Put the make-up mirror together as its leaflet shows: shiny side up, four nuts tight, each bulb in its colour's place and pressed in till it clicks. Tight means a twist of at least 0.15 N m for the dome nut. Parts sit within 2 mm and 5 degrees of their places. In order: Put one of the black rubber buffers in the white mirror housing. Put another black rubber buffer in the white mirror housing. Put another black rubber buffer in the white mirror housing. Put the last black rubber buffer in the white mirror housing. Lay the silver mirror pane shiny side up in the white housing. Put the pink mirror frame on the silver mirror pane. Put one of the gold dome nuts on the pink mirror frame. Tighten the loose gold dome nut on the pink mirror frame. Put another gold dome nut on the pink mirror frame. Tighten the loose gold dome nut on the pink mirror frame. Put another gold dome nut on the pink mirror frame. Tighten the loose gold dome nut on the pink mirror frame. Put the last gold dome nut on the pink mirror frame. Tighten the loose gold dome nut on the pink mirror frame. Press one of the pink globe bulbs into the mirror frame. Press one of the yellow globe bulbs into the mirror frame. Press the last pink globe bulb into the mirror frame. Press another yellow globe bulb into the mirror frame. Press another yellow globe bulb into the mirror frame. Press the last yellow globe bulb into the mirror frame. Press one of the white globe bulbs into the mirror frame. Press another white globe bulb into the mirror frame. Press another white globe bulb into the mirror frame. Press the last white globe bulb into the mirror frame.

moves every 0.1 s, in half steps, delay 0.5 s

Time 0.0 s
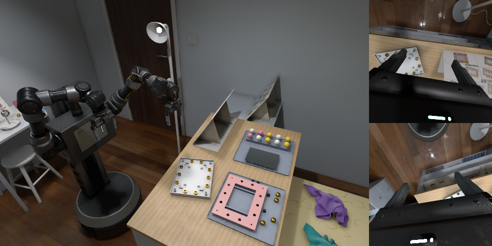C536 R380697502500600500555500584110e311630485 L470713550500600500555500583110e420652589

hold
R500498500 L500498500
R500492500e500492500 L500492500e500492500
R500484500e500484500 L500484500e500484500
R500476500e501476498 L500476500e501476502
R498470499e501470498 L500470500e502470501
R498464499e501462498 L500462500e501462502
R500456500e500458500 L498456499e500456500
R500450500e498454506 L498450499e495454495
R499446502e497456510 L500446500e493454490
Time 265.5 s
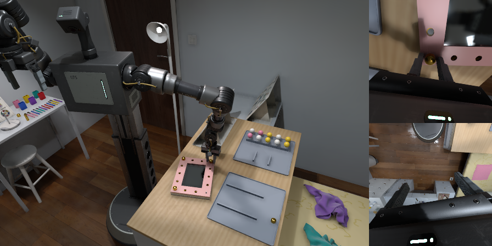C536 R352594441500600500598500479110e311527499 L524769511500600500405500531033e534643485

L500500500500392500500
L500498500500392500500e499500496
L500498500500392500500
L498500499500392500500
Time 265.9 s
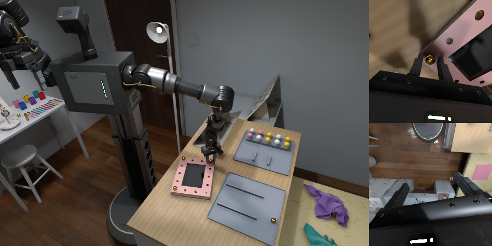C536 R352594441500600500598500479110e311527499 L524769511500600500416500446033e535642486

L499500502502390501500
L500500500502392501500
L500500500500392500500
L500500500500392500500
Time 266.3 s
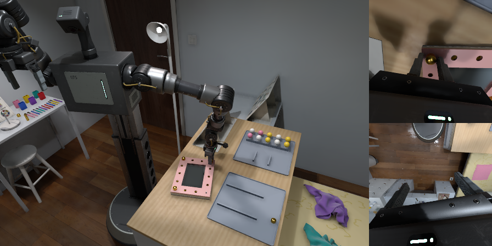C536 R352594441500600500598500479110e311527499 L524769511500600499478499402033e535642486

L498500499500392500500
L500500500500390500500
L499500502500392500500
L500500500500392500500
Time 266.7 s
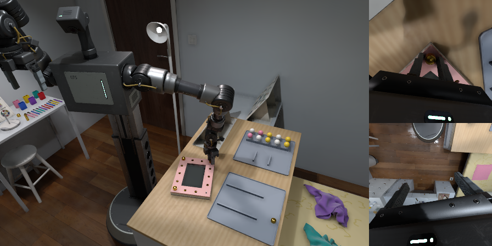C536 R352594441500600500598500479110e311527498 L524769511500600500554500416033e535642487

L498498499500400500500
L500498500500434500500
hold
hold
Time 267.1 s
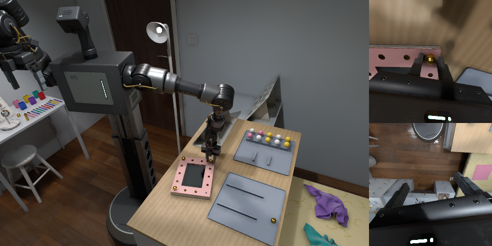C536 R352594441500600500598500479110e311527498 L524769511500600500595500470033e535641488

hold
L498500499500500500479
hold
hold
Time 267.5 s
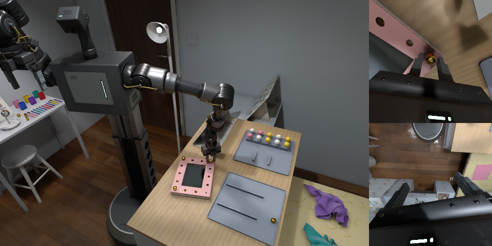C536 R352594441500600500598500479110e311527498 L524769511500600500596500527033e536641489

L500500500
hold
hold
hold
hold
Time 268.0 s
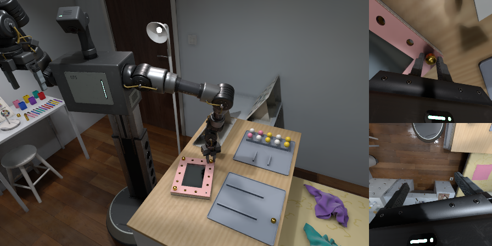C536 R352594441500600500598500479110e311527499 L524769511500600500596500527023e536641489

L498500499500544500500
L498500499500588500500
L498500499500608500500e498504493
L498500499500608500500
L498500499500608500500
L498500499500608500500
L498500499500610500500
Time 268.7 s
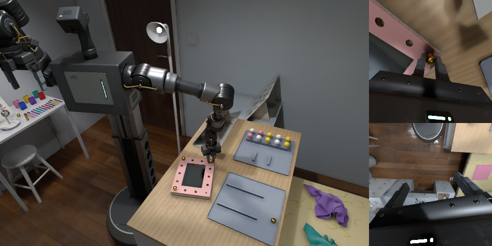C536 R352594441500600500598500479110e311527498 L524769511500600500600500506022e535641489

L498500499500608500500
L498500499500608500500
L498500499500610500500
L498500499500608500500
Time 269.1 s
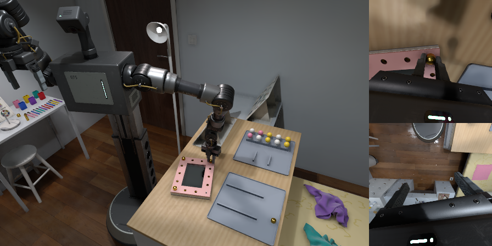C536 R352594441500600500598500479110e311527498 L524769511500600500575500434022e535641488

L498500499500610500500e497504489
L498500499500608500500
L498500499500610500500
L498500499500610500500
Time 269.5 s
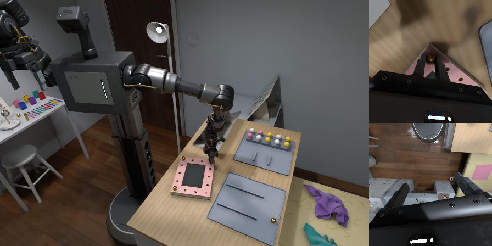C536 R352594441500600500598500479110e311527498 L524769511500600500506500400022e535642487

L498500499500608500500
L498500499500610500500
L498500499500610500500
L498500499500610500500
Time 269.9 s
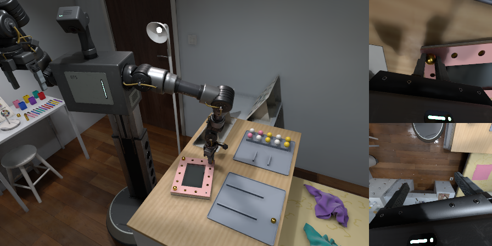C536 R352594441500600500598500479110e311527498 L524769511500600500433500425022e535642486

L498498499500610500500
L498498499500610500500
L498498499500602500500
L498498499500564500500
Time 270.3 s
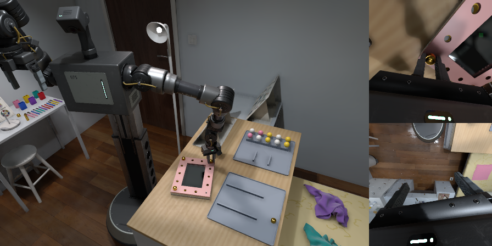C536 R352594441500600500598500479110e311527498 L524769511500600500400500495022e535642485

L499498502500528500500
hold
hold
hold
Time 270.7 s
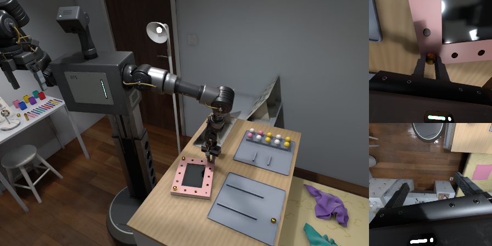C536 R353594441500600500598500479110e311527498 L524769511500600500425500567023e534643485

hold
L501500502500500500515
L501500502500500500509
hold
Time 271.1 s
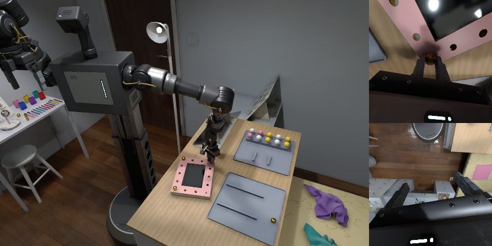C536 R352594441500600500598500479110e311527498 L524769511500600500440500580024e534643485

L500500500
L501486498
L501462498
L509446484499492498500
L526442460496476493500
L546452434493462490500
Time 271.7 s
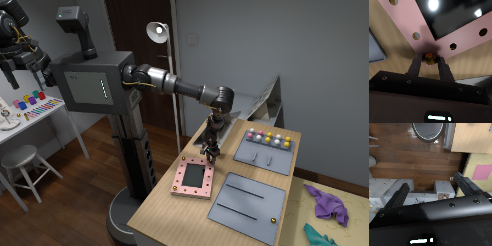C536 R352594441500600500598500479110e311527498 L524769511500600500440500580032e534643485

L559468417489452488503
L564480406487446488500
L566484407485446485500
L566484407483446487500
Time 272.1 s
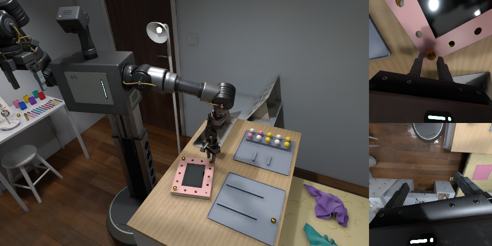C536 R352594441500600500598500479110e311527498 L525761509502600499437502578033e537632484

L567484405480446488500
L564484406480448488500
L564484408480448490500
L567484405478448490500
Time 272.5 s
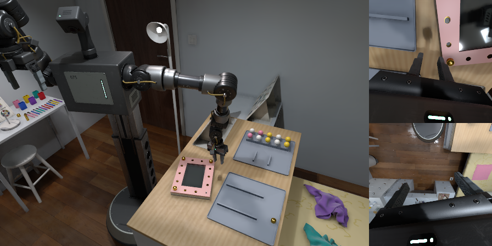C536 R352594441500600500598500479110e311527498 L538754491512599493415513550036e538623483

L566484407476448491500
L565482404473448492500
L564482406471450492500
L564482406471450492500
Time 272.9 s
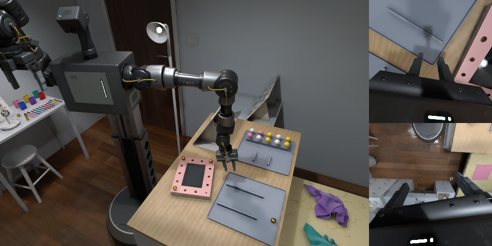C536 R352594441500600500598500479110e311527498 L551751472524596487404525512036e537621483

L564482406469452493500
L564482406468452495500
L566482408466454496500
L564482408466456496500
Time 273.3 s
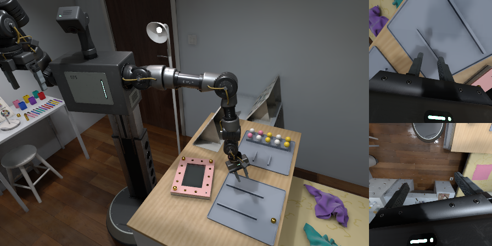C536 R352594441500600500598500479110e311527498 L565748452535592481409529471036e537623480

L561484409464456496500e479544459
L554486422468462497500e477542458
L539486436476474497500e480536467
L525492463484484498500
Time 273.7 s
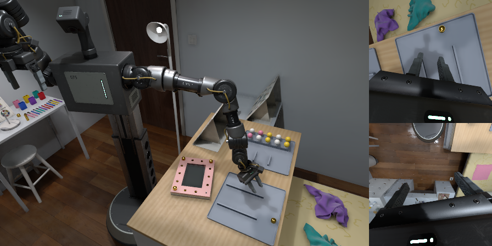C536 R352594441500600500598500479110e311527498 L579744432546585476426521436036e535630476

L510496486
L502498499498498499500
hold
L498500499
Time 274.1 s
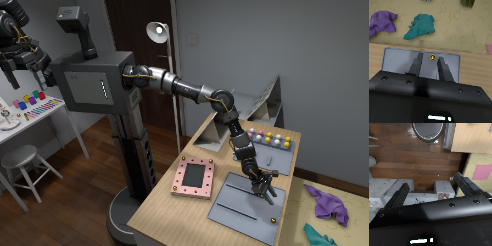C536 R352594441500600500598500479110e311527499 L591741415555578471449504414036e531639468

R498504499 L500504500
R500518500e500516500 L500518500e500518500
R500534500e500534500 L498534499e500534500
R500548500e499546498 L498548499e498548499
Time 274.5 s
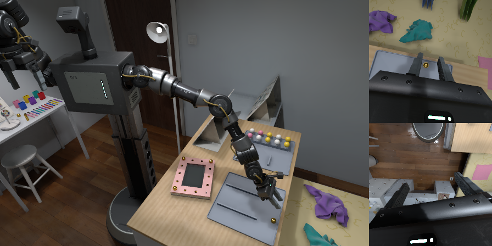C536 R352594441500600500598500479110e311527499 L593740412557577470454500411036e530640467

R500552500e495546496 L502550501e497550497
R500550500e497544497 L502548501e498548499
R498544499e498542499 L500542500e500544500
R498536501e502540501 L498538499e502538501
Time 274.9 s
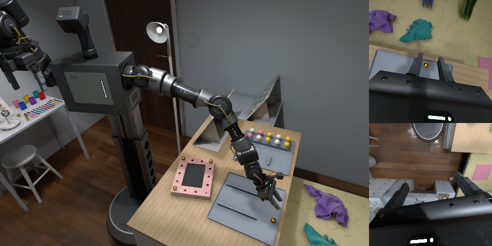C536 R352597441500600500598500479110e310530498 L593743412557577470453500412036e530644467

R499526502e508538509 L498526499e505526504
Re507520506
hold
hold
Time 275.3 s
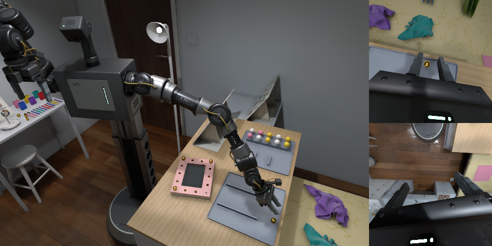C536 R352606441500600500598500479110e310538498 L594752411557577470453500412036e529652467

L498502501
hold
L500506500
L500524500
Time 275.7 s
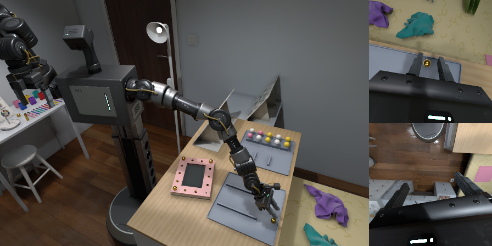C536 R353612441500600500598500479110e311544499 L593758411557576470453500412036e530657467

L500544500
L500558500
L498558499
R498500499 L498552499
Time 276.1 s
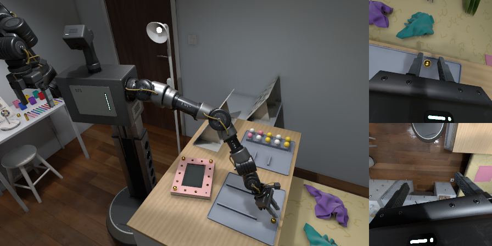C536 R352612441500600500598500479110e311544498 L593758411557577470453500412036e530658467

L499536502
L499516502
hold
hold
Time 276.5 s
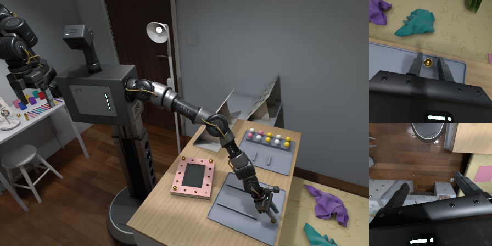C536 R352612441500600500598500479110e311544498 L593767411557577470453500412036e524669464

L500500500500500500476
hold
hold
hold
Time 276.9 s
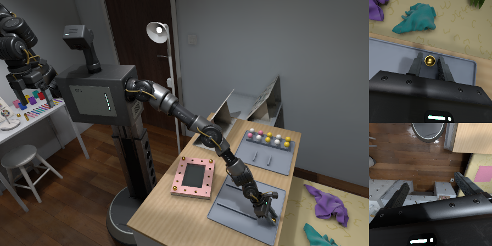C536 R352612441500600500598500479110e311544498 L593774411557577470453500412036e520676462

hold
hold
L500474500
L498448501
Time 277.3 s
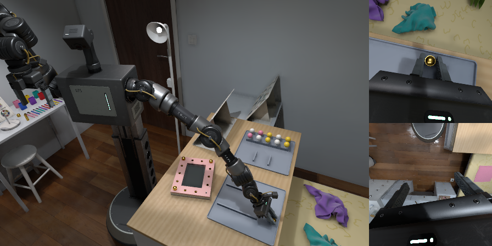C536 R352612441500600500598500479110e311544498 L593774411557577470453500412023e520676462

L483422508499492502500
L463418514500484506500
L437432526501468513500
L415458534501454517500
L402478539501446517500
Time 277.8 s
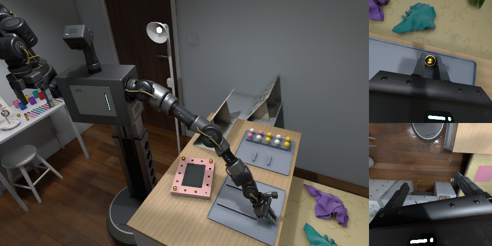C536 R352612441500600500598500479110e311544498 L593771411557576470453500411023e524669464

L399488540504444516500
L397492541505442512500
L396494543505440510500
L392496544505440505500
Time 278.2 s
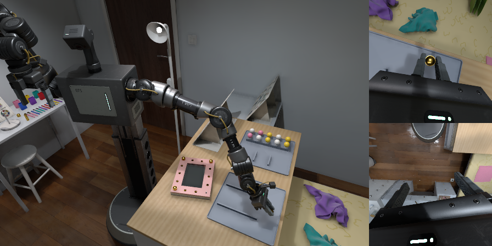C536 R352612441500600500598500479110e311544498 L584756416557580479469497405023e532652469

L396496543506442502500
L413496535506452500500
L428498527506460500500e476516460
L437500526506464500500e475494449
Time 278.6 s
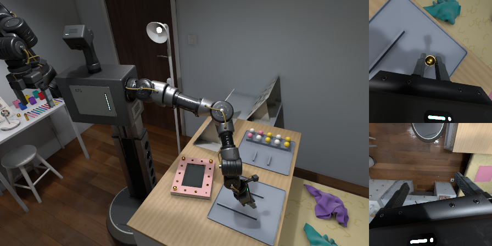C536 R352612441500600500598500479110e311544498 L566754423553585499503497400023e532650468

L432498526507462498500e470478437
L420498531507456496500e463476431
L409498534509452492500e457484432
L404500539512448489500e450498434
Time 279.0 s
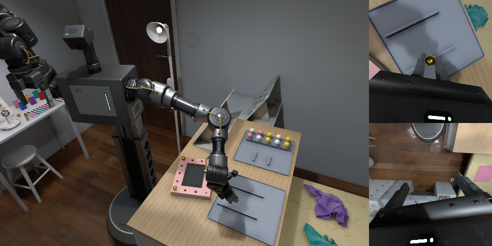C536 R352612441500600500598500479110e311544498 L544752432546586523544500410023e527656459

L404504539512448487500e450508442
L422508532510458488500e457512454
L442510521509470492500e466510467
L470506510505484497500e479504479
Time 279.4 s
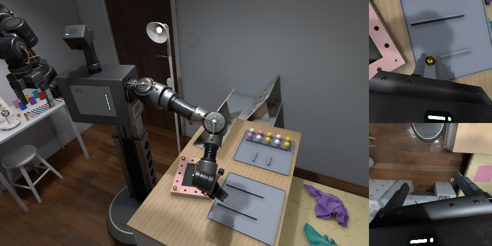C536 R352612441500600500598500479110e311544498 L531753437540584536564502423023e522653450

L489502503
hold
hold
L506508514
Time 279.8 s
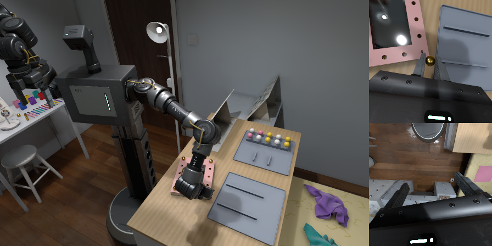C536 R352612441500600500598500479110e311545498 L511753445531577555587500451023e511654437

L515516529e507498506
L521528541e509502511
L521534541
L514538531
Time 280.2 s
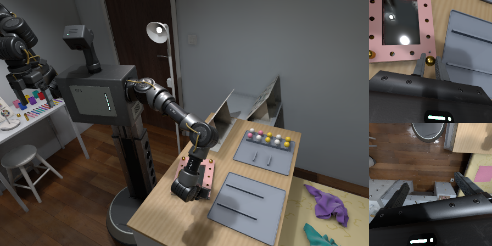C536 R352612441500600500598500479110e311545498 L509754446529576558589500455023e510654436

L507534512
L501522502
L498510499
L498506499
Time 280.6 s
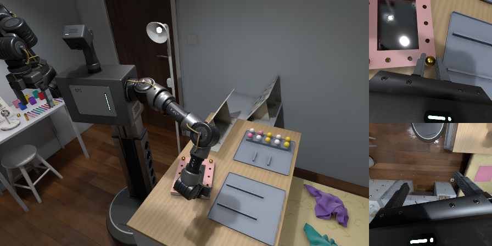C536 R352612441500600500598500479110e311544498 L512758452529576558589500455023e511654437

L500508500
L500510500
L500510500
L500508500
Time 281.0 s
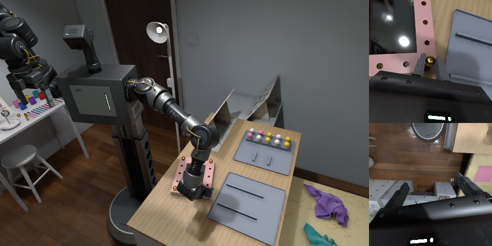C536 R352612441500600500598500479110e310544498 L513765455529576558589500455023e511659438

hold
hold
hold
L500504500500522500500
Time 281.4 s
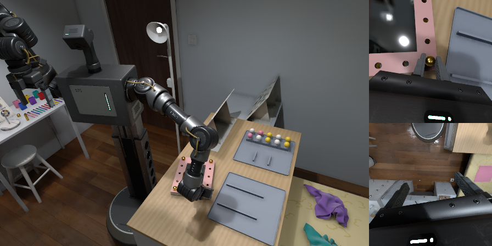C536 R352612441500600500598500479110e310544498 L513766455529576558589500455023e510660438

L502504499500544500500
L502504499499554502500
L501504496499554502500
L501504498499554502500
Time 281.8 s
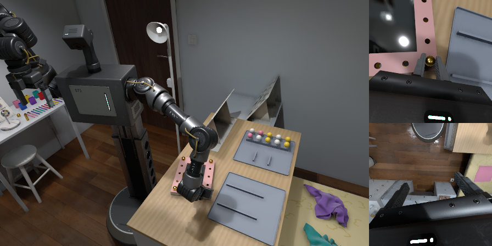C536 R352612441500600500598500479110e310544498 L513766455529576558589500455023e509660438

L501504496499554502500
L501504498501554502500
L501504498502554501500
L501504498502554501500
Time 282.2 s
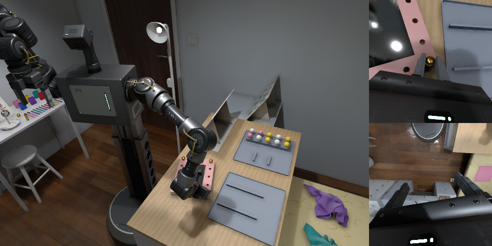C536 R352612441500600500598500479110e310544498 L514766454547576544569499428022e507661436

L501504498501554502500
L499504498501554502500
L499504498502554501500e487516494
L499504498502554501500
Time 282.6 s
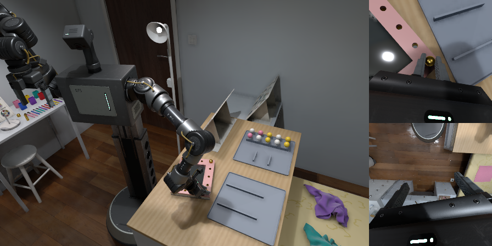C536 R352612441500600500598500479110e311544498 L514766454561576523536499407022e505663434

L499504498502554501500e506520514
L499504498502554501500e526518532
L499504498502550501500e540510543
L498504499502532501500
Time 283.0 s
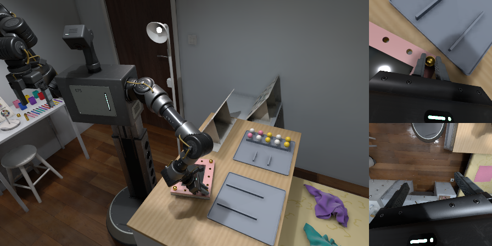C536 R352612441500600500598500479110e311544498 L514766453565576498498499400022e502667434

L500504500502512501514
L500504500502502501510
hold
hold
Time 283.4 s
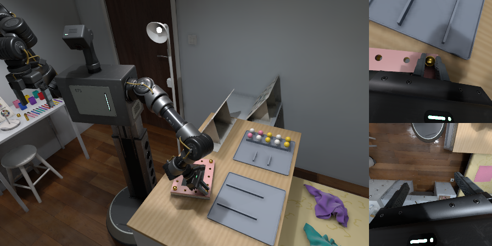C536 R352612441500600500598500479110e311544498 L514766452561576477464500407022e504670437

hold
hold
hold
hold
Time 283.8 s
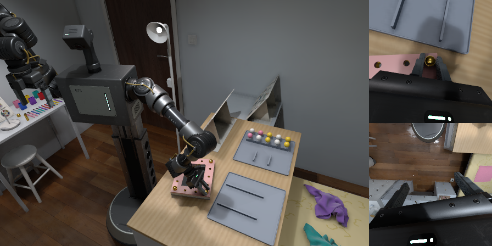C536 R352612441500600500598500479110e311544498 L514767452558576471456500410033e508670440

hold
L501504504505486512500e544458527
L498506506510470524500e580430556
L495504503510464532500e581432575
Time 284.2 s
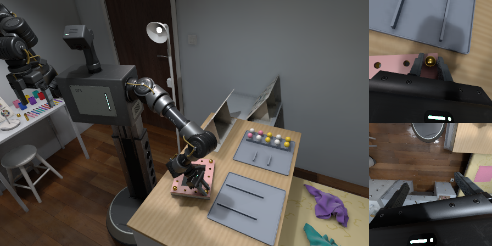C536 R352612441500600500598500479110e311544498 L514767452558576472456500410032e508669440

L491502502509466534500e568446576
L491502502507466533500e560458575
L492502500505464535500
L494500498501464534500
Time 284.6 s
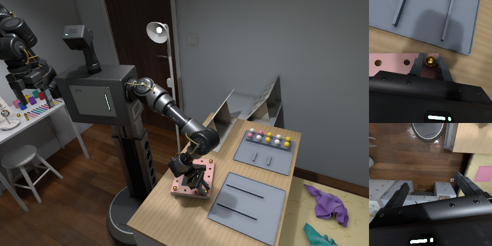C536 R352612441500600500598500479110e311545498 L514768453555581480465501406032e516663445

L496500499499464533500
L498502499499464533500
L500502500497466532500
L500502500493464531500
